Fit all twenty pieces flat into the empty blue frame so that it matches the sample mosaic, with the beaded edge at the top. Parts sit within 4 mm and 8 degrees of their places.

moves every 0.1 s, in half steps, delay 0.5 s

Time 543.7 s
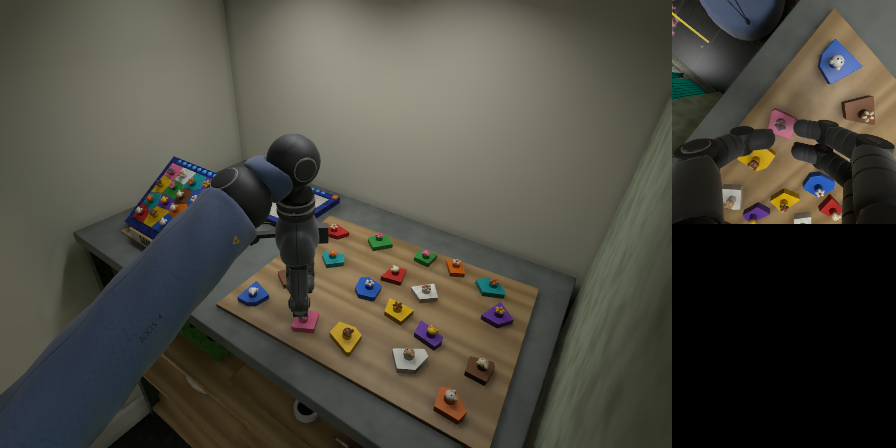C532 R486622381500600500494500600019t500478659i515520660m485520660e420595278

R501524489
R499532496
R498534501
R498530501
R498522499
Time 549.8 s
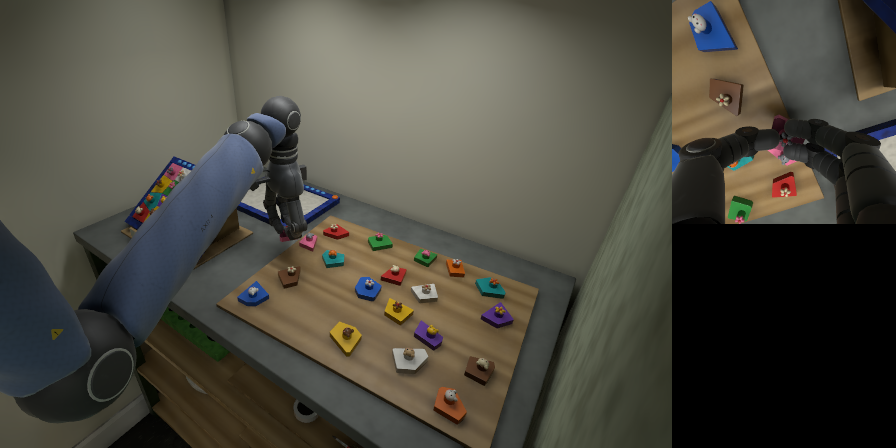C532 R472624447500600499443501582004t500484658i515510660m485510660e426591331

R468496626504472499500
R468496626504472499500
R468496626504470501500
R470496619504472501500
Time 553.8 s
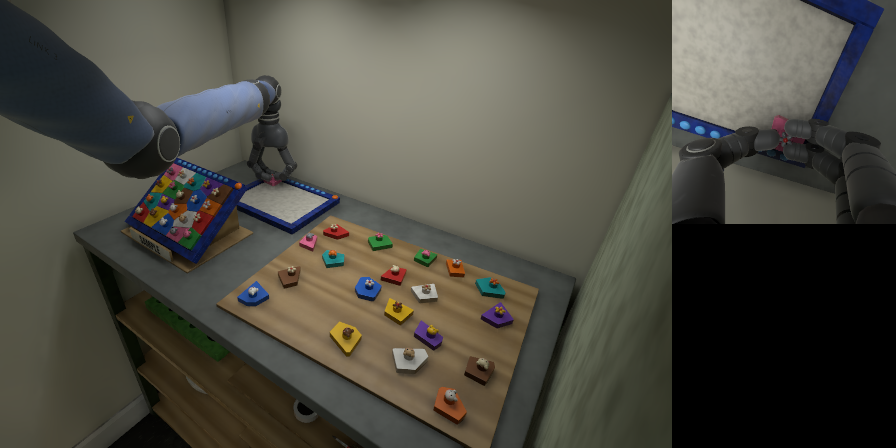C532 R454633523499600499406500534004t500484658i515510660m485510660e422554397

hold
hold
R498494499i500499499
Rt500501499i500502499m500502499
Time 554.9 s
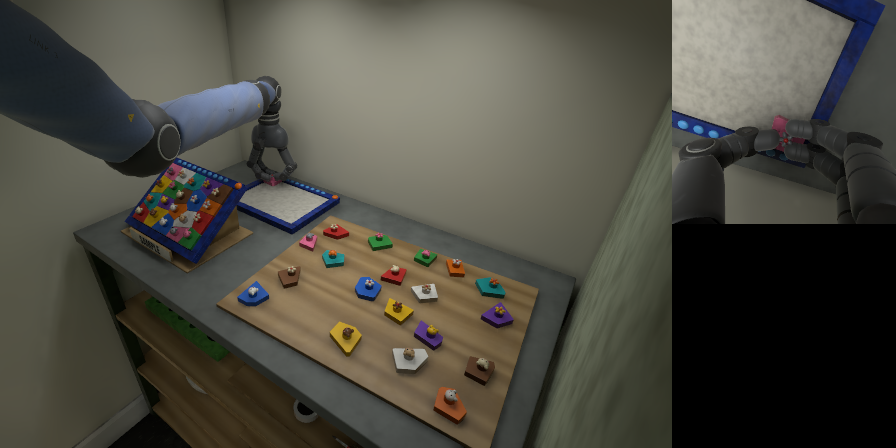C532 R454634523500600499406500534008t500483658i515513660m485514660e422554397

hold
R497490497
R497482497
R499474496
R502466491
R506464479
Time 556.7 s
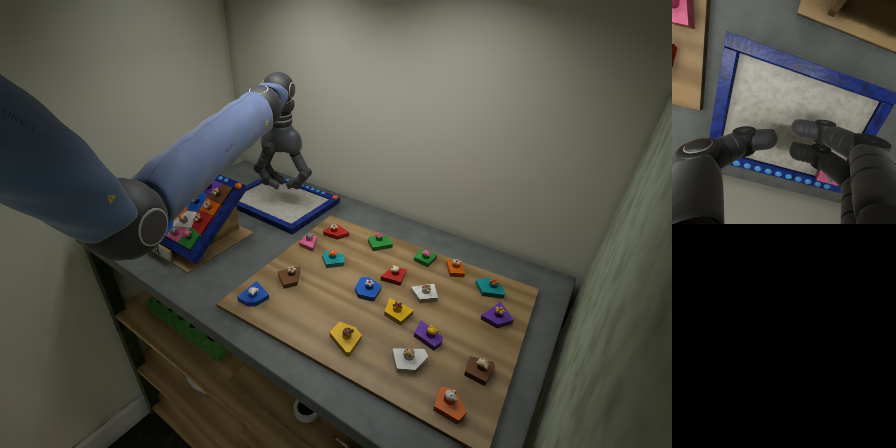C532 R468624487499600501407499538014t500481658i515518660m485518660e423578366

R516500375496506501500
R511500374
R507500373498504499500
R505502380e481520412
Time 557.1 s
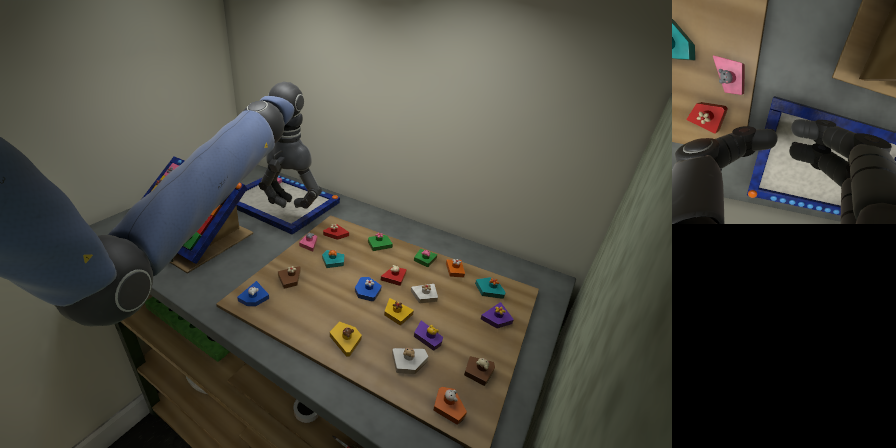C532 R475624461500600501409500541014t500481658i515517660m485518660e422588345

R502506393498504501500
R500510415498504501500
R498516436
R498514459
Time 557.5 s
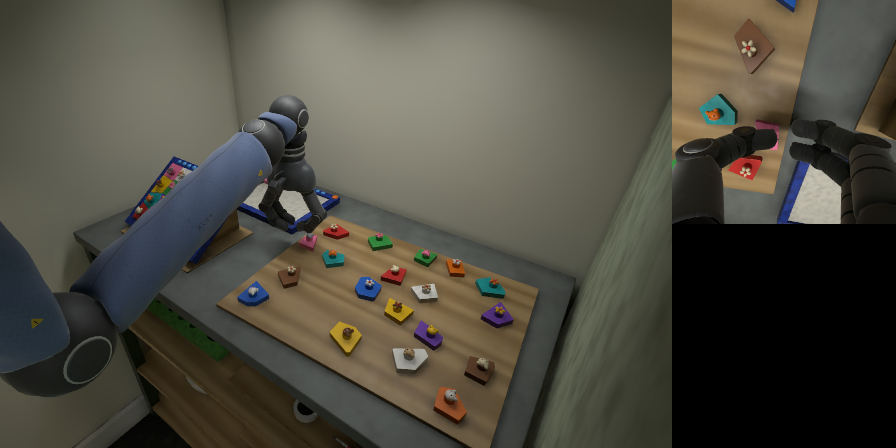C532 R478624434500600501410500544014t500481658i515517660m485518660e416594325

R500510477
R499504488
hold
hold
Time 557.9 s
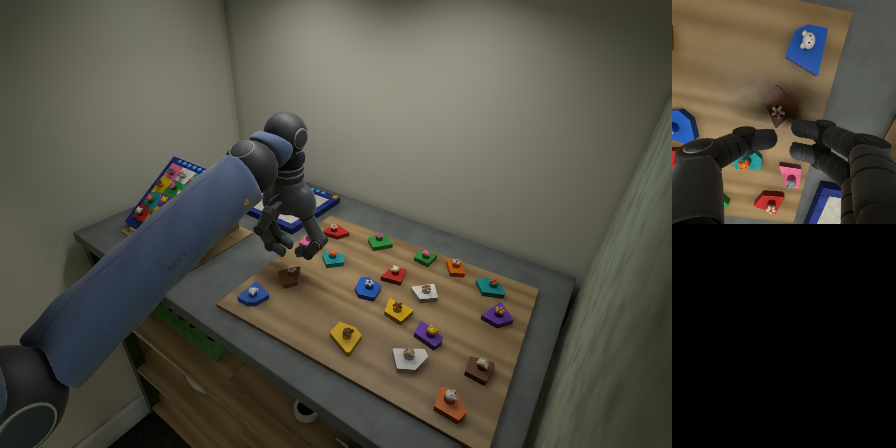C532 R478627416500600501411499546014t500481658i515517660m485518660e410597311

hold
hold
hold
R498504499500502500500t500497500i500503500m500503500
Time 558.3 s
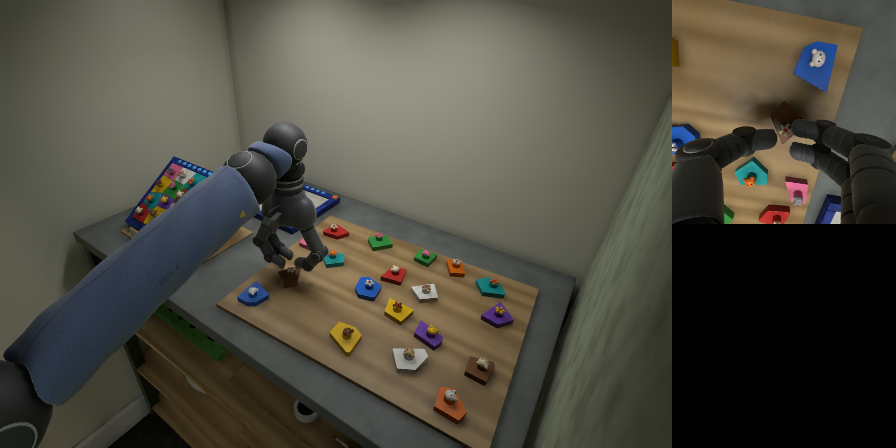C532 R479629412500600500411500546014t500481658i515517660m485518660e409597308

R498512499500504500500
R498520499
R498522499
R498520499
R498512499
R498506499
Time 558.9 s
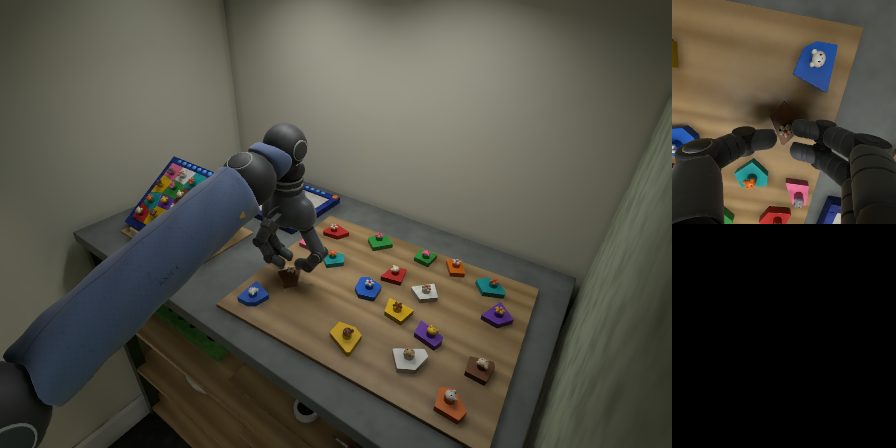C532 R479630412500600500412500547018t500479658i515519660m485520660e409597308

hold
R498500499
hold
Ri500501501
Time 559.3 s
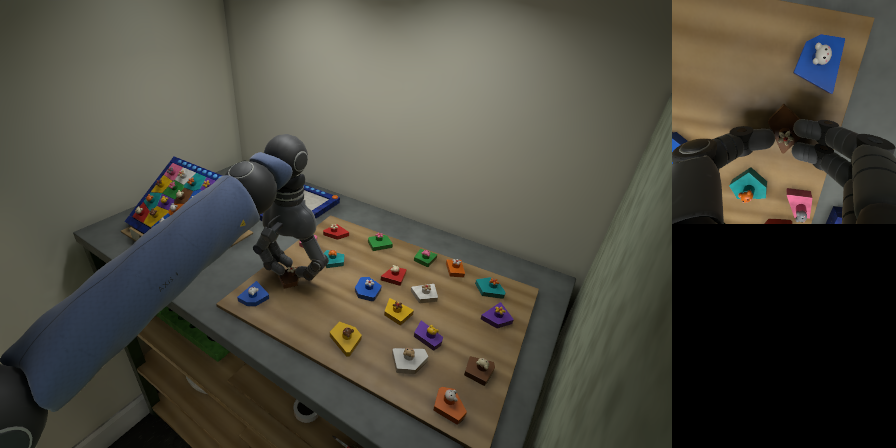C532 R478635412500600500412500548020t500478658i515520660m485521660e408598307

Rt500500501
hold
Rm500500501
Rt500504501i500497501m500496501
Rt500505500i500496500m500495500
R498502499i500495500m500495500
Rt500504500i500495500m500495500
Rt500498500i500496500m500495500
Ri500496500m500495500
Ri500496500m500495500
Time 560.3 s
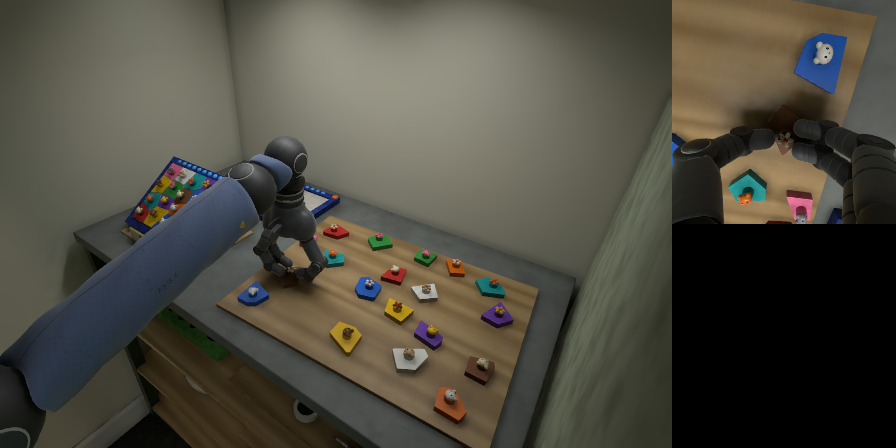C532 R478635412500600500412500548015t500481659i515518660m485518660e408598307

Ri500496501m500496501
Ri500496501m500499501
Rt500501500i500501500
Rt500503499i500500499m500499499
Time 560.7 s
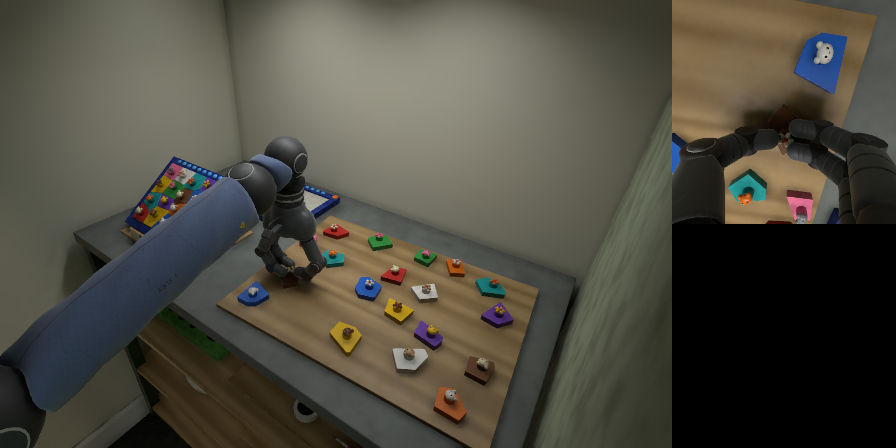C532 R478635412500600500412500548009t500481658i515513659m485512660e408598307

Rt500504499
Ri500499500
Ri500498500m500498500
hold
Rt500503500
Rt500503499
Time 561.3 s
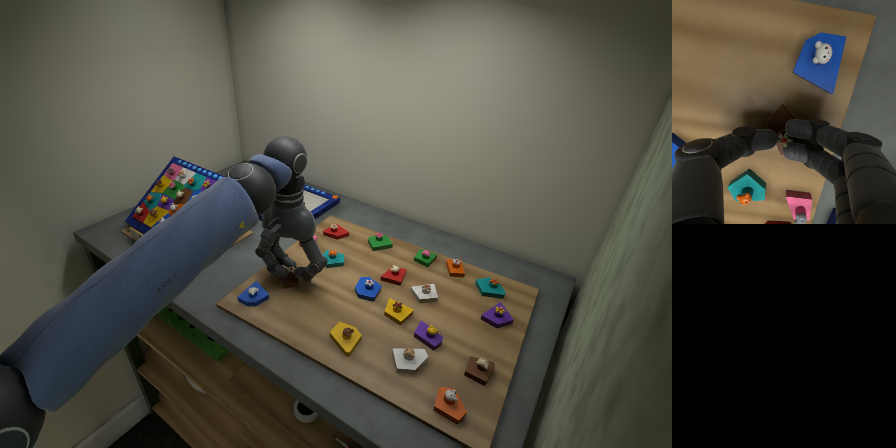C532 R478635412500600500412500548005t500482658i515511659m485509659e407598307

R498500499
hold
R498498499
R498492499
R498486499
R498476499
R498470499
R498468501500504500500t500503499i500497499m500497499
R499468504500510500500
R500468513500520500500
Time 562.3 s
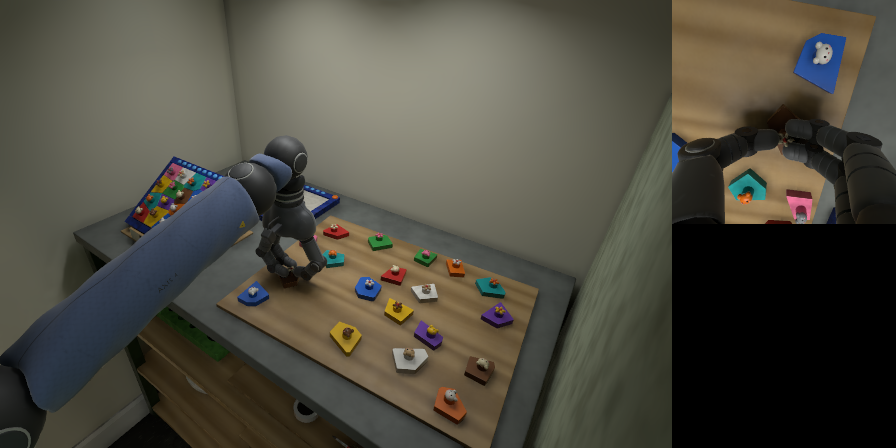C532 R478633412500600500412500548004t500483658i515511660m485509660e408598307

R500470523500532500500
R504480534500550500500
R505490544500564500500e553490526
R505496553500576500500e559488533
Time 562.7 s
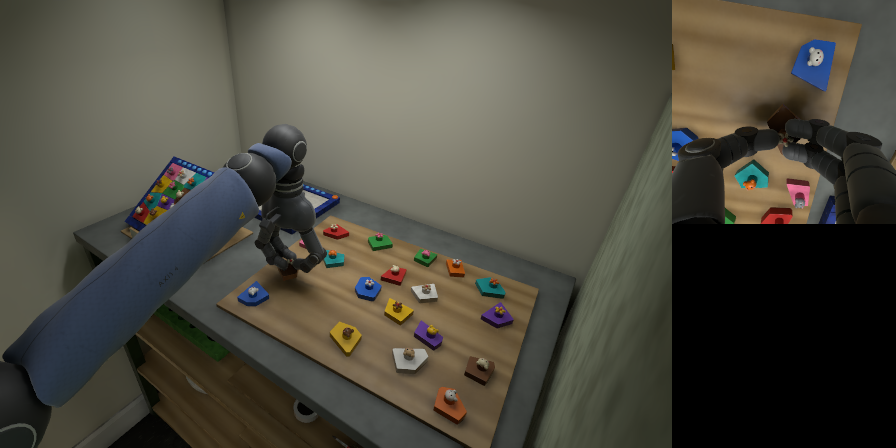C532 R478628413500600500414500551004t500483658i515510660m485509660e409597309

R504496557501584502500e555486540
R503496562502588501500e551484546
R505496561502590499500e547480549
R505496561500588500500
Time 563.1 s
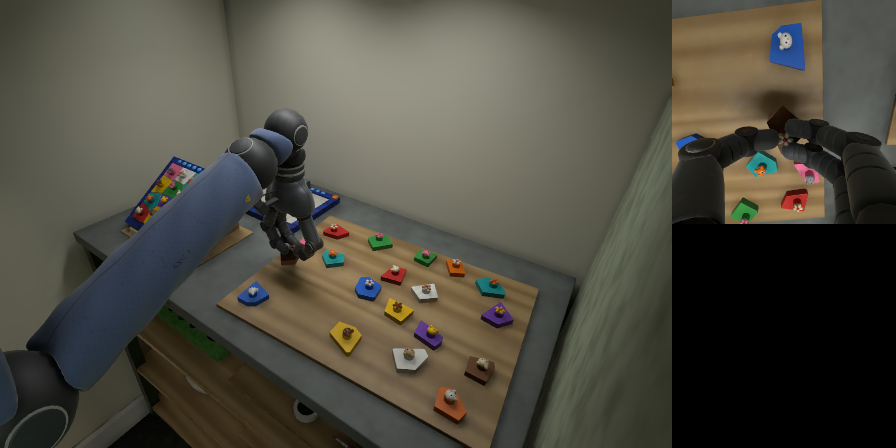C532 R479624420500600500436500577004t500483658i515510660m485509660e418596312

R505494561502588499500
R503496562502588499500
R505496561502588499500
R503494562502588499500
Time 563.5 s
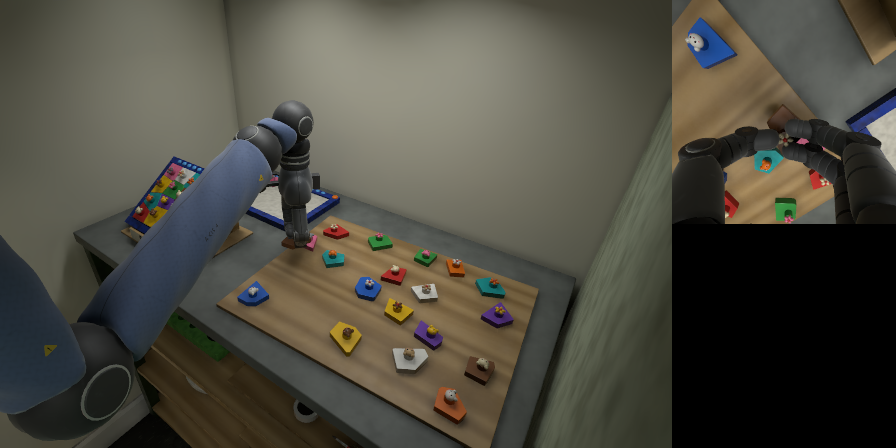C532 R481624435500600499505501600004t500483658i515510660m485509660e430592321

R505494561502588499500
R505494561502588499500
R505494561502588499500e521466573
R505494561502588499500e518464576
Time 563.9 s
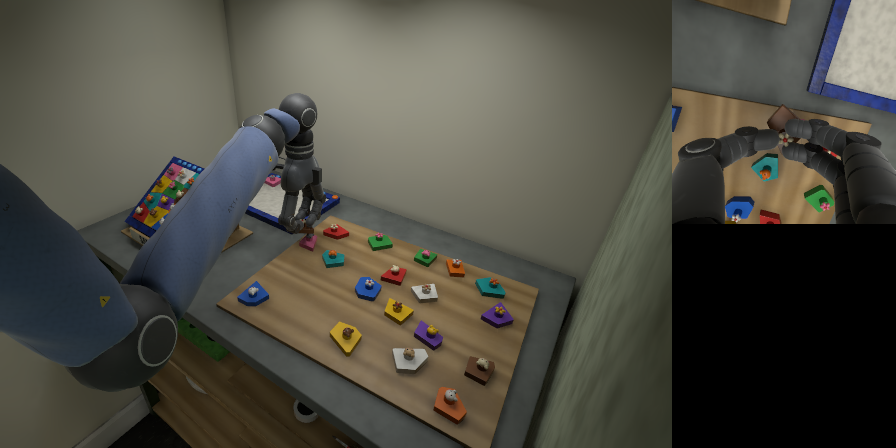C532 R482624447500600499559501581004t500483658i515510660m485509660e439587333

R505494561502588499500e510462578
R503494562502588499500e501460581
R505494561502588499500e495456585
R505494561502588499500e481460585
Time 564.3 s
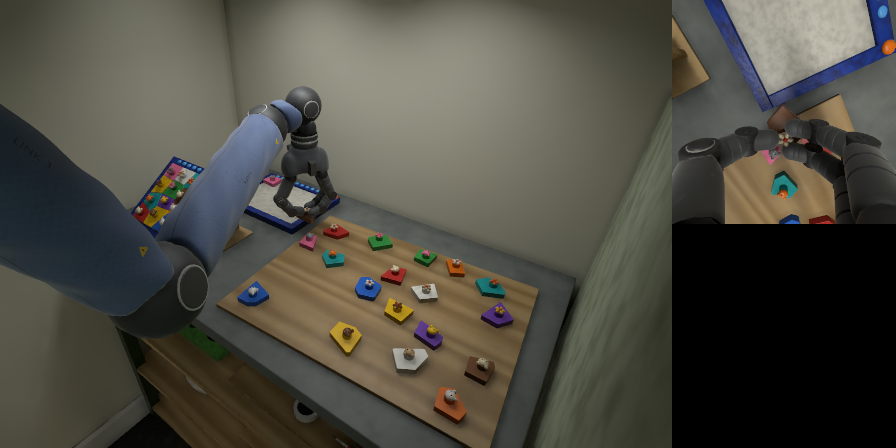C532 R484624463500600499598500519004t500483658i515510660m485509660e445581346

R505494561502588499500e468462582
R503494560500588500500e462458584
R503494560499586498500e458454585
R503496553501578498500
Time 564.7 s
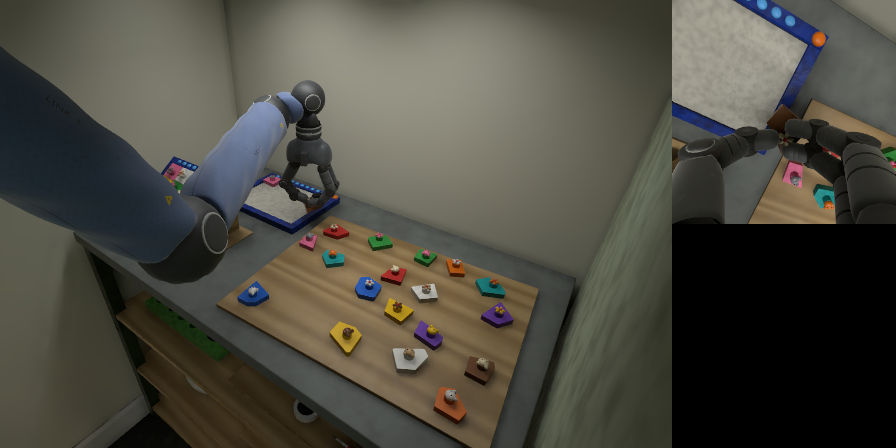C532 R486624475499600500592500462004t500483658i515510660m485509660e448572363

R501498546501566498500
R501500533501550498500e462460563
R498500523501536498500e468474541
R499502511501520498500e478484525
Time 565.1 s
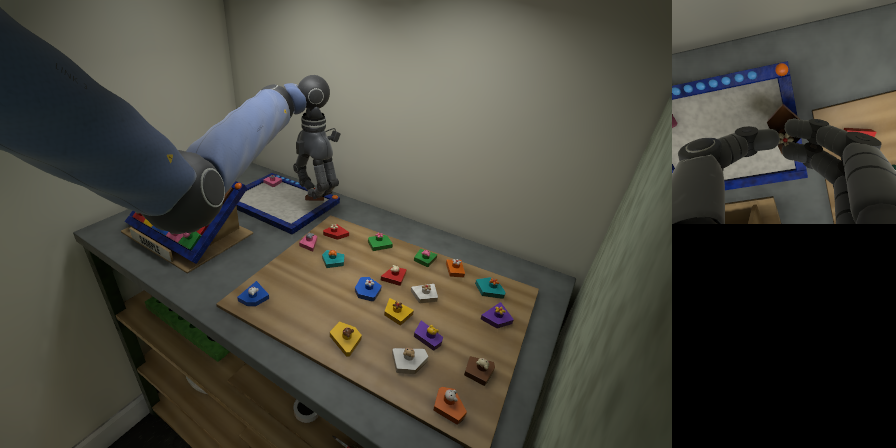C532 R487625490499600499543500410004t500483658i515510660m485509660e442563380

R499500504499510498500e483488520
R498506501
R498512499
R495512497
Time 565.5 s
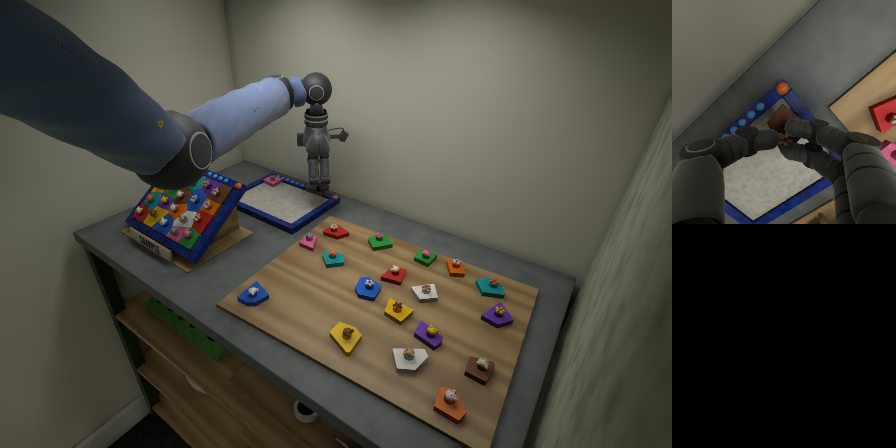C532 R488626497499600500509500400004t500483658i515510660m485509660e435555392

R497506497
R499500496
R499498498501500498500
hold
